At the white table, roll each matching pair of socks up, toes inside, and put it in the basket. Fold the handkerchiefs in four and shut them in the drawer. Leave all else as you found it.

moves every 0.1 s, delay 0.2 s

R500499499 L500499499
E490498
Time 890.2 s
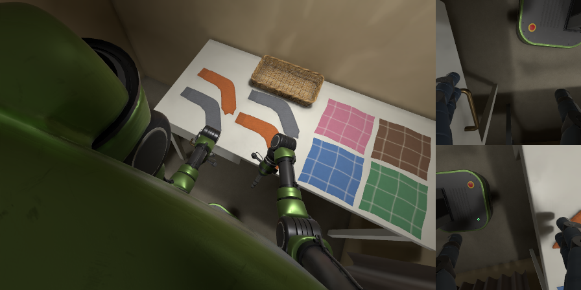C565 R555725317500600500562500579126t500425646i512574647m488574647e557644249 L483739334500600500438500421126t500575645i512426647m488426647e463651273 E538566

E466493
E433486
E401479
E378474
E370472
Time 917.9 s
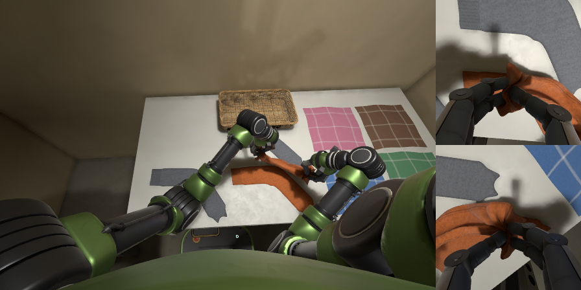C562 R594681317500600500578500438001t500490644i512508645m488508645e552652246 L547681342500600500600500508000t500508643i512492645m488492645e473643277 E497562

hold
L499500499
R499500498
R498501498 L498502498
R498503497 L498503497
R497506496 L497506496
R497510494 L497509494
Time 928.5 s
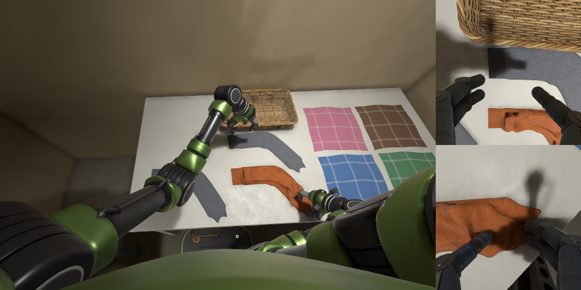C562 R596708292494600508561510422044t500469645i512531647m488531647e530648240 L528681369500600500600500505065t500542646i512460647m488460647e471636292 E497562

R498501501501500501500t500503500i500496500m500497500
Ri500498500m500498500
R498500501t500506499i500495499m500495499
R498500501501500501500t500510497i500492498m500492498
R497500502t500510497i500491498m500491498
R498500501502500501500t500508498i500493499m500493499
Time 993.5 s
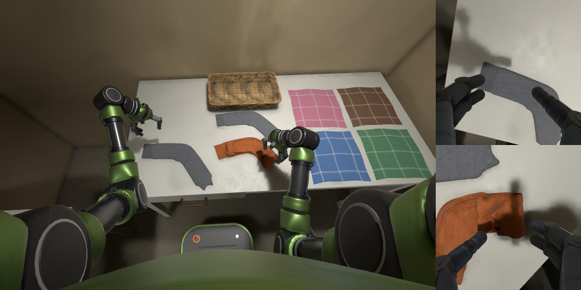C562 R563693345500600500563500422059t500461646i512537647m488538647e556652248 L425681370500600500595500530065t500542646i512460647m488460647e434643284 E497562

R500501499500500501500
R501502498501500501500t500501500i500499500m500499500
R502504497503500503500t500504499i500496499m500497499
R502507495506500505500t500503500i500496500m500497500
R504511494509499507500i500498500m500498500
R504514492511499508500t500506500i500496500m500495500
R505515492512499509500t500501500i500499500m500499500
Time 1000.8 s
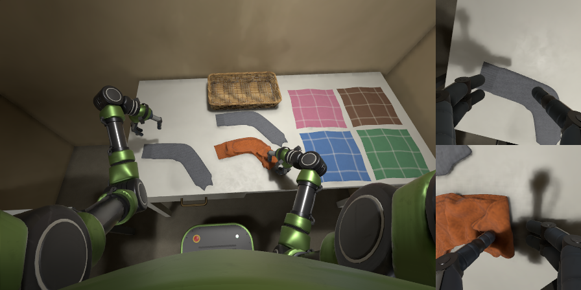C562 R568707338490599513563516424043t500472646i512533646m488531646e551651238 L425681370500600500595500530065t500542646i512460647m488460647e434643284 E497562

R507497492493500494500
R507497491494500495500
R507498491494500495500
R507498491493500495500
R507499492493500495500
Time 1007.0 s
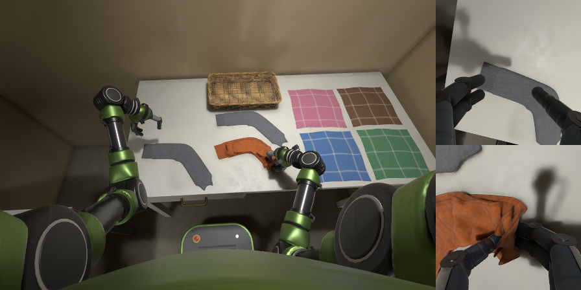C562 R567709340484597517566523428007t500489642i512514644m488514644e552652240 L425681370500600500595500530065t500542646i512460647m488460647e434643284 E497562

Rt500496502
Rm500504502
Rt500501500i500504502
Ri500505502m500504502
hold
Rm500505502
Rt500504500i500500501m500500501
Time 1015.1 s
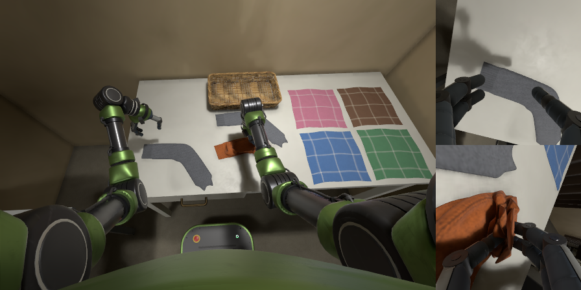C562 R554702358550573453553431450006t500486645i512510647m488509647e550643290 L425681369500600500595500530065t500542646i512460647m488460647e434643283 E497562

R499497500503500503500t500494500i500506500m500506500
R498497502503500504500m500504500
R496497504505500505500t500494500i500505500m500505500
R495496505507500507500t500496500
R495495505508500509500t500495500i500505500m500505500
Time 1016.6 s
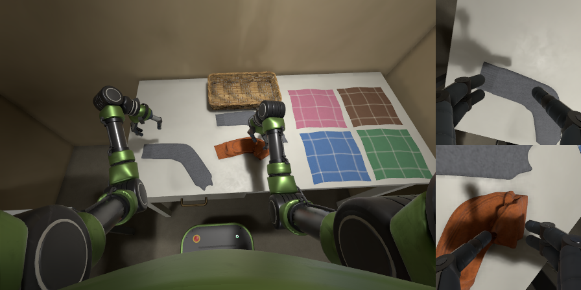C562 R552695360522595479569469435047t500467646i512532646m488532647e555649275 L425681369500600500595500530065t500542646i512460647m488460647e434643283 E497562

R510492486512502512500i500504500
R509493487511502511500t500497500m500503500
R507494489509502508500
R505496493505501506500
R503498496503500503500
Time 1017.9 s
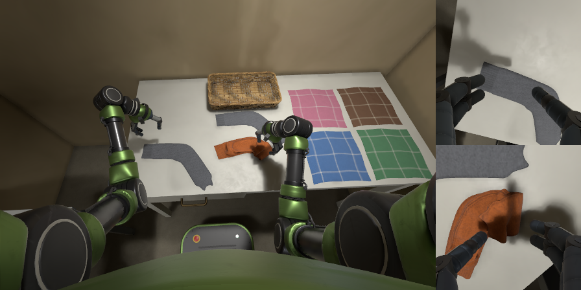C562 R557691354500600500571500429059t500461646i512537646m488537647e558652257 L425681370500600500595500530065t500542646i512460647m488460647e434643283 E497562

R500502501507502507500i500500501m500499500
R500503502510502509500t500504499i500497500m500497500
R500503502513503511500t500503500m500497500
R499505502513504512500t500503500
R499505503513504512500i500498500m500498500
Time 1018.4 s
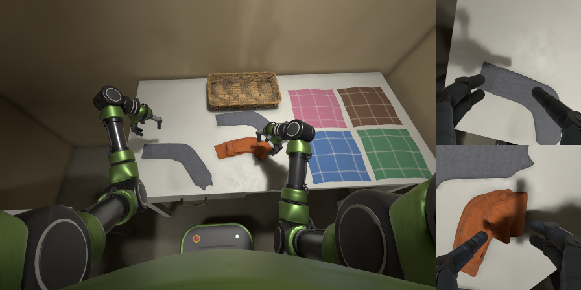C562 R557691355493599508569510428056t500463646i512537647m488536647e557652254 L425681370500600500595500530065t500542646i512460647m488460647e434643283 E497562

R499508502511503510500t500503500i500498500m500498500
R499510502509502508500t500501500i500500501m500499500
R499513501507501506500i500499500
R500513501505500504500t500499500
R499512501504499503500
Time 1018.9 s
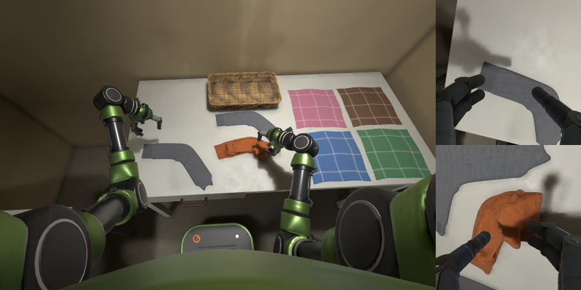C562 R556694357477594526562534429049t500467646i512534646m488533647e556652247 L425681370500600500595500530065t500542646i512460647m488460647e434643284 E497562

R497509503503499503500
R495504504502498502500
R494501505501497501500
R493498506501497500500
R493497506500497500500
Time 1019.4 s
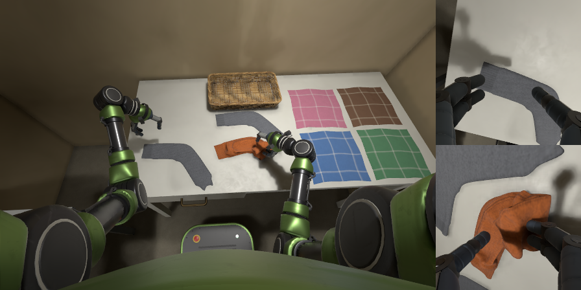C562 R554699358472591531560542432050t500466645i512533646m488533647e555652246 L425681370500600500595500530065t500542646i512460647m488460647e434643284 E497562

R493497506500496500500
R493497506500496500500
R492498505500495500500
R492498505500494500500
R492498505500493500500
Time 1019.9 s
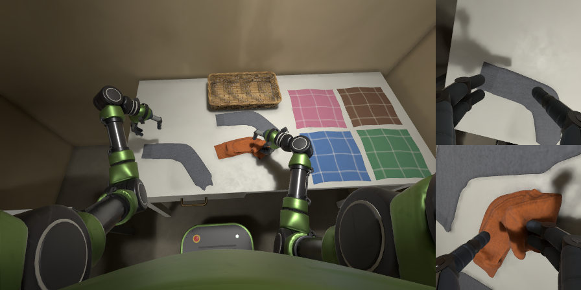C562 R551699361470591530564542436050t500466645i512533646m488533647e557652250 L425681370500600500595500530065t500542646i512460647m488460647e434643283 E497562

R492499505500493500500
R492499505501493500500
R492499504500493500500
R492499503500494500500
R493498503500495501500
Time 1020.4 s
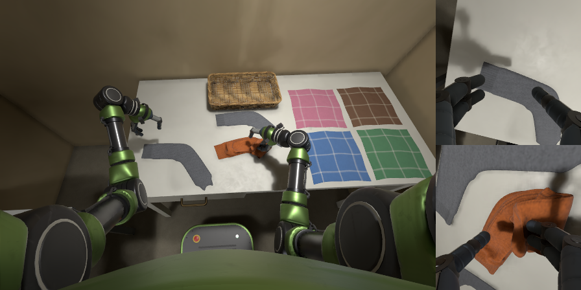C562 R547698364468591527570542442050t500466645i512533646m488533647e558652254 L425681370500600500595500530065t500542646i512460647m488460647e434643283 E497562

R495499502
R498500501500498500500
hold
hold
R500499499
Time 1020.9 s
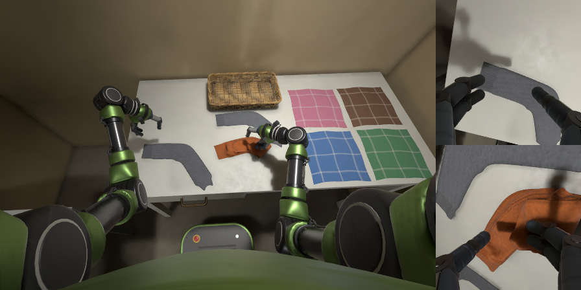C562 R545698365466591525574542447050t500466645i512533646m488533647e558652258 L425681370500600500595500530065t500542646i512460647m488460647e434643283 E497562

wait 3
R499499500500499500500
R497499500500497500500
R495499501500496500500
R494500502500495500500
R492500503500494500500
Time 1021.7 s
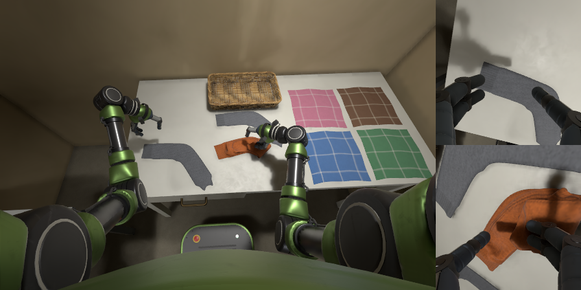C562 R544698365465591523575542449050t500466645i512533646m488533647e558652258 L425681370500600500595500530065t500542646i512460647m488460647e434643283 E497562

R491500502500493501500
R491500502500492501500
R491500502501493500500
R491500502500493500500
R491500501500493500500
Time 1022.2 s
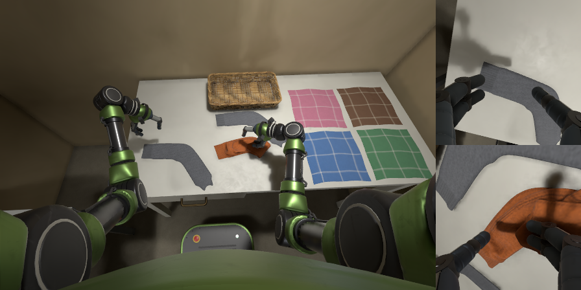C562 R540698367463591520580542457050t500466645i512533646m488533647e559652263 L425681370500600500595500530065t500542646i512460647m488460647e434643283 E497562

R491500501500493500500
R491501500500494500500
R493501500500495500500
R496501500
R498500500
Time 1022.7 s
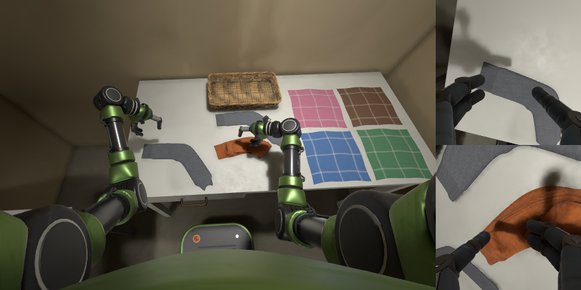C562 R536699367461591516584542465050t500466645i512533646m488533647e559651267 L425681369500600500595500530065t500542646i512460647m488460647e434643283 E497562

hold
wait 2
R500498499
R500497499500499499500
R499494499499499497500
R499491500498500495500
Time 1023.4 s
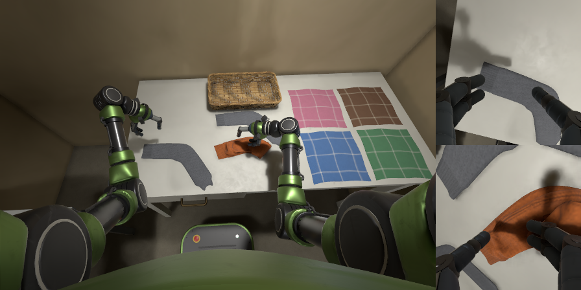C562 R535699368461591515584542467050t500466645i512533646m488533647e559651268 L425681369500600500595500530065t500542646i512460647m488460647e434643283 E497562

R499488499497500493500
R501486498497501492500
R506487496497502491500
R512490493496504491500
R517493490496505491500
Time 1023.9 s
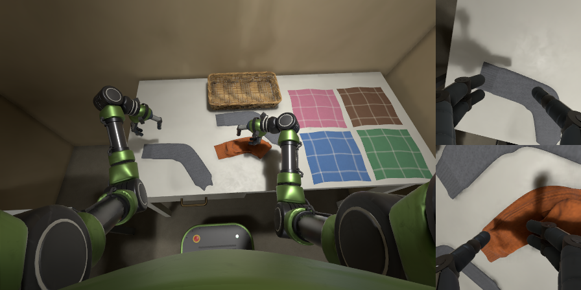C562 R535695368468594512588534466050t500466645i512533646m488533647e559651269 L425681369500600500595500530065t500542646i512460647m488460647e434643283 E497562

R520494489496505491500
R522494488496506491500
R522495489496506492500
R520496489496505492500
R517497491496504493500
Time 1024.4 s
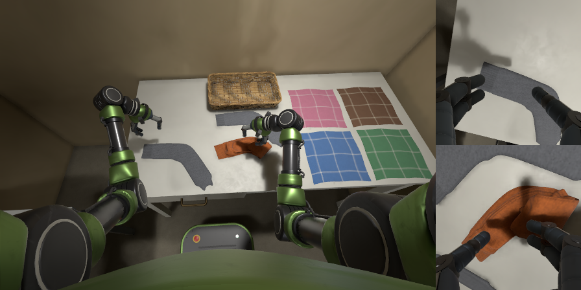C562 R543692364482598508589519458050t500466645i512533646m488533647e559651266 L425681370500600500595500530065t500542646i512460647m488460647e434643283 E497562

R512497493497503495500
R507498496499502497500
hold
R501499499
hold
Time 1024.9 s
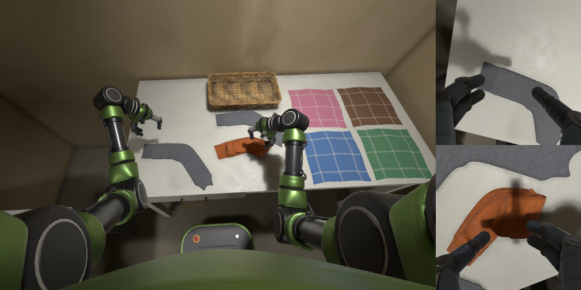C562 R550691360492600504587509452050t500466645i512533646m488533647e559651265 L425681370500600500595500530065t500542646i512460647m488460647e434643283 E497562

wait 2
R500500499500501500500t500498500i500502500m500502500
R501501498500502500500
R501502498500503500500t500496500i500504500m500504500
R502503498500504501500t500496500i500504500
R502504498501505501500t500496500i500504500m500504500
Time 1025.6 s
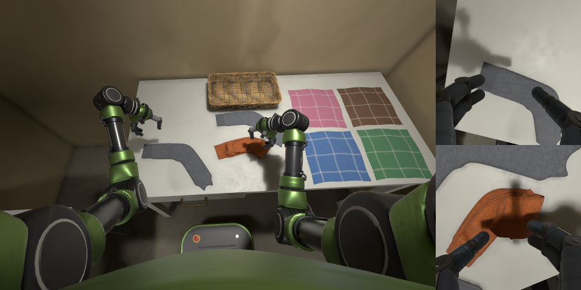C562 R550691360493600504586509450053t500465645i512534646m488535647e559651264 L425681370500600500595500530065t500542646i512460647m488460647e434643283 E497562

R502505498501506501500t500495500i500505500m500505500
R502506498501506501500
R502506498500506500500t500495500i500506500m500505500
R502506499500507500500i500504500
R502505499501507501500t500494500i500506500m500506500
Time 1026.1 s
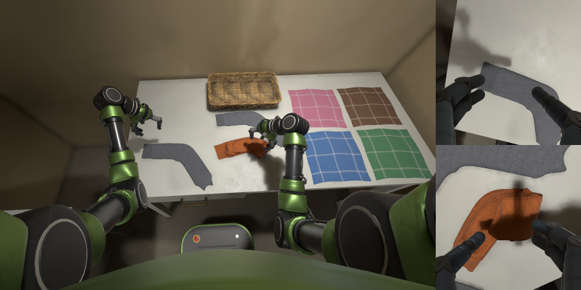C562 R551693360492599506582510443065t500458645i512540646m488540647e558652262 L425681370500600500595500530065t500542646i512460647m488460647e434643283 E497562

R502505498501507501500t500496500i500504500m500504500
R502505498501506501500t500494500i500506500m500507500
R502505498501506500500i500504500m500504500
R502506498501506500500t500494500i500506500m500506500
R502507498501506500500t500496500i500504500
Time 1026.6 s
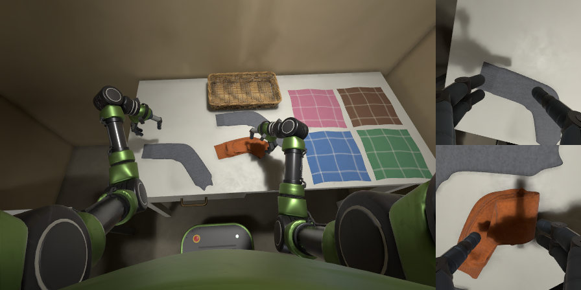C562 R552696360491599507575512435079t500451646i512547646m488548647e558652259 L425681370500600500595500530065t500542646i512460647m488460647e434643283 E497562

R501508498500505501500t500496500i500504500m500504500
R501510499
R500513499i500502500
R500514499
R500515499
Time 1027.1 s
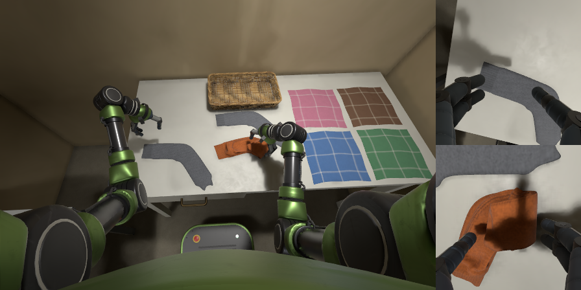C562 R552700359491599508570512430090t500446646i512553647m488553647e558652257 L425681370500600500595500530065t500542646i512460647m488460647e434643283 E497562

R500515499
R501513499
R500510499
R500507499
hold
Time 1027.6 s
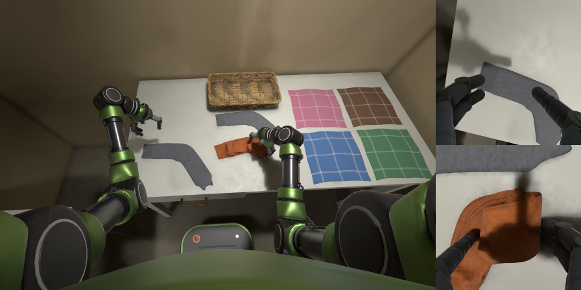C562 R552706359491599508570512430090t500446646i512553647m488553647e558652257 L425681370500600500595500530065t500542646i512460647m488460647e434643283 E497562

hold
hold
R501502499501501501500t500502500i500498500m500498500
R502502498t500506500i500495500m500495500
R502502497t500509501i500492501m500492501
Rt500507500m500494501
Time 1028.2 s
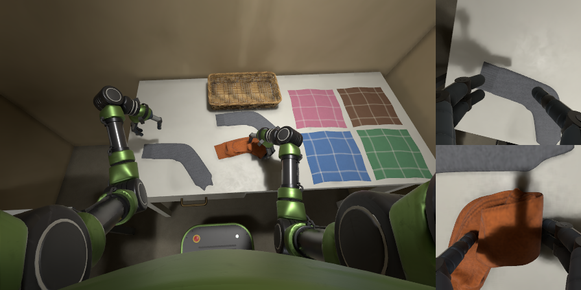C562 R552707360492599508570512430090t500446646i512554646m488553646e558652257 L425681370500600500595500530065t500542646i512460647m488460647e434643284 E497562

R501502498502499502500t500508500i500491501m500491501
R501502498t500504499i500493500m500493500
R501502498t500507499i500490500m500490500
R501502498502500502500t500507500i500490500m500489500
R501502498t500508500i500490500m500489500
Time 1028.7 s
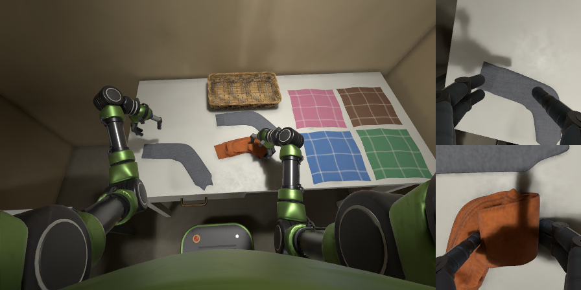C562 R553707359491599509570513430074t500457646i512547647m488548647e558652256 L425681370500600500595500530065t500542646i512460647m488460647e434643284 E497562

R501502498502500502500t500508499i500491499m500489499
R501502498502500502500i500492500m500491500
R501501498i500494500
R501501498502500502500t500500501i500497500m500498500
R501501498t500498501i500499501m500500501
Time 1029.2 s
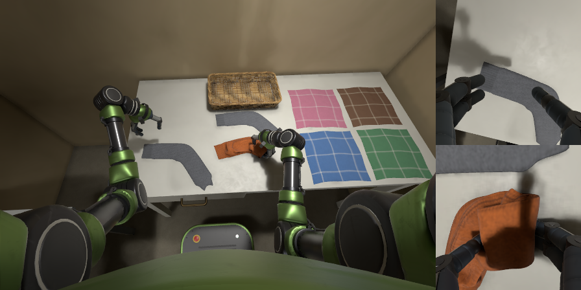C562 R553708358489599511570515430051t500467645i512536646m488535646e557652255 L425681370500600500595500530065t500542646i512460647m488460647e434643284 E497562

R502501497502500502500t500497501i500501501m500502501
Rt500500501i500501501m500501501
R502501497502500502500t500504499i500498500m500498500
R502501497502500502500t500508499i500496500m500496500
R502502497502500502500t500510498i500494499m500494499
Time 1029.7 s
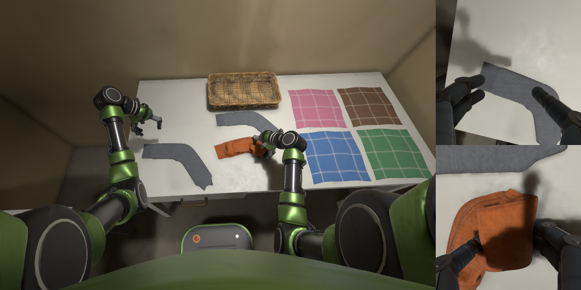C562 R554707358487598513570518430049t500465646i512533646m488532646e557652253 L425681370500600500595500530065t500542646i512460647m488460647e434643284 E497562

R502501497502500502500t500509498i500494499m500494499
R501501498502500503500t500507498i500494499m500494499
R501500498502500503500t500505499i500495500m500495500
R502500498502500503500t500504500i500495500m500495500
R502500497503500502500t500504500i500496500
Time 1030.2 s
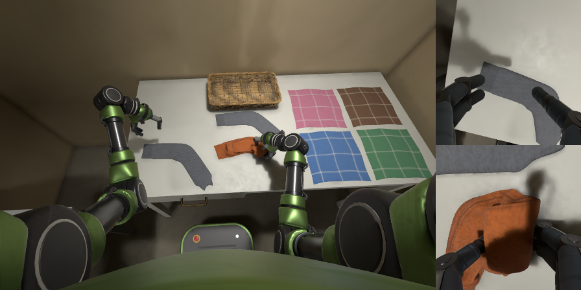C562 R554708357485598516569522431031t500477643i512526645m488525645e557652252 L425681370500600500595500530065t500542646i512460647m488460647e434643284 E497562

Ri500496500m500497500
Rt500501500i500498500
Rt500500501i500500501
Rt500499502m500500501
Rt500498502i500501501m500501501
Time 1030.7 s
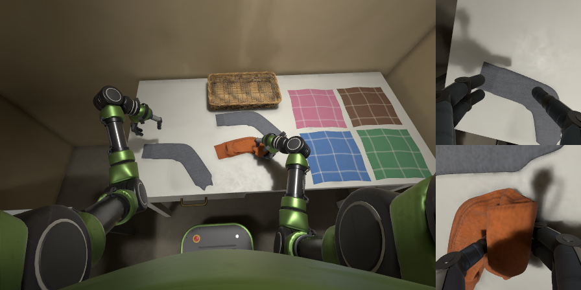C562 R555708357482597519568526432023t500480644i512521646m488520646e557652250 L425681370500600500595500530065t500542646i512460647m488460647e434643284 E497562

Rt500499501
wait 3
R500500500499500499500
R500499500497499497500t500499500
R500498501495497495500t500497501i500502501m500503501
R499497502494496493500t500496501i500503501
R499497502492495491500t500497500i500501500
R498496502491494490500
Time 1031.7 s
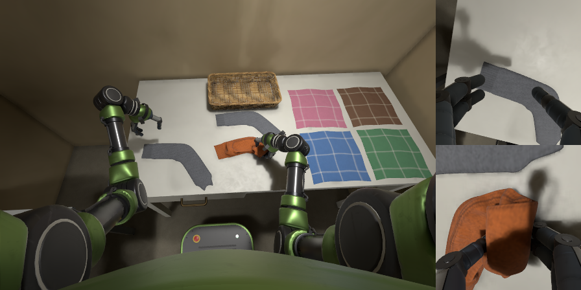C562 R555708357485598515570522432026t500478645i512522646m488521646e557652252 L425681370500600500595500530065t500542646i512460647m488460647e434643284 E497562

R498496502490494489500t500500499
R497496502490494489500t500501500
R497496502491494488500
R497496502491494488500
R496496502491494488500
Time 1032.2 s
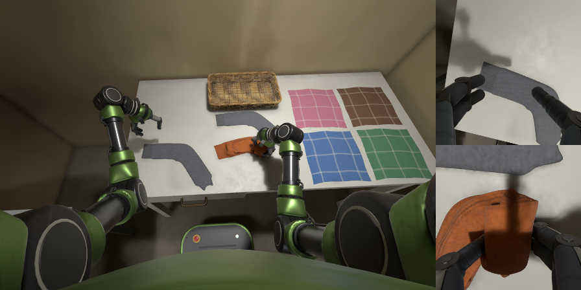C562 R554707358500600501577501437030t500476645i512523646m488523647e558652260 L425681370500600500595500530065t500542646i512460647m488460647e434643283 E497562

R496497502491494488500
R496497503492493488500
R496497502492493488500
R496497502492493488500
R495498502493494487500
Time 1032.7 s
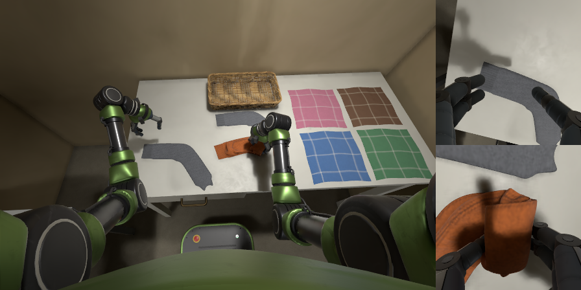C562 R553705359519597488581477446029t500477646i512523646m488523647e557650269 L425681370500600500595500530065t500542646i512460647m488460647e434643283 E497562

R495498502493494487500
R495498501493494487500
R495498501493494487500
R495499501494494487500
R495499502494494487500
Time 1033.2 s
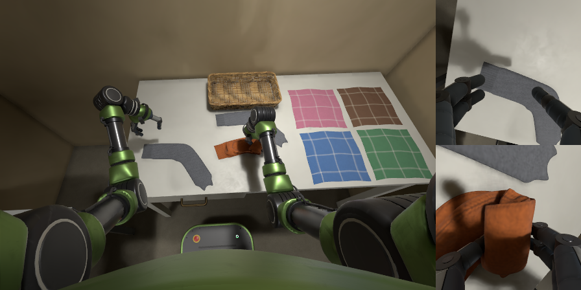C562 R552704360540590480579456458029t500477646i512523646m488523647e554648277 L425681369500600500595500530065t500542646i512460647m488460647e434643283 E497562

R496499501495495489500
R497498501496496491500
R498499499497498494500
hold
R500500499
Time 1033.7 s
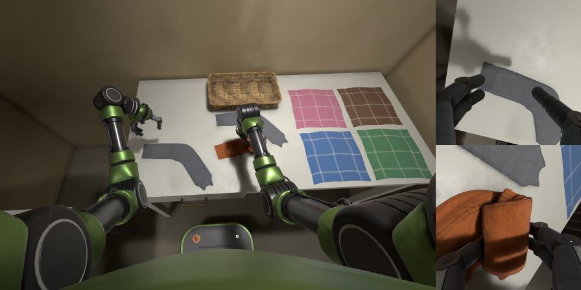C562 R550704360557579476572438469029t500477646i512523646m488523647e550646283 L425681369500600500595500530065t500542646i512460647m488460647e434643283 E497562

hold
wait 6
R500499499501500501500t500498500i500502500m500501500
R499498500501499504500
R498498500502499506500t500496500i500504500m500504500
R498498500504499509500
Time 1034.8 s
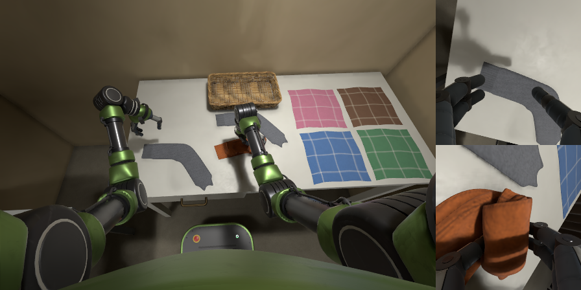C562 R550704360559577476571436471029t500476646i512523646m488523647e549646284 L425681369500600500595500530065t500542646i512460647m488460647e434643283 E497562

R497497500505499511500t500496500i500503500m500504500
R496497500505499513500t500496500i500504500m500504500
R496497501505499513500t500496500
R496497501504499512500t500495500i500505500m500505500
R495497501504499510500
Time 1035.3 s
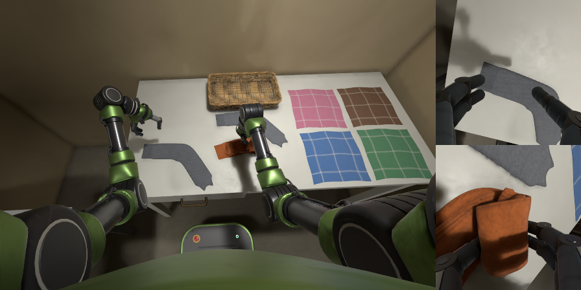C562 R548703361548586481580448469039t500471646i512528646m488528647e551647281 L425681369500600500595500530065t500542646i512460647m488460647e434643283 E497562

R495497500504498509500t500495500i500505500m500505500
R495497501504498509500
R495497500503498509500t500495500i500505500m500505500
R495497500503498510500
R496496500504498511500t500496500i500504500m500504500
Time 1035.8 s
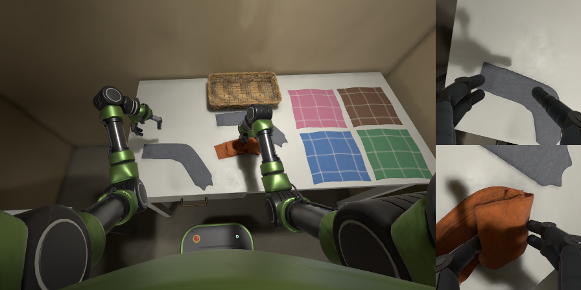C562 R545702362534593488588464468052t500465646i512534646m488534647e553648277 L425681369500600500595500530065t500542646i512460647m488460647e434643283 E497562

R497494500504498513500t500497500i500504500m500504500
R499493499505498514500
R500493498505498515500t500498500
R500493498505498516500
R500493499505498517500i500501500m500501500
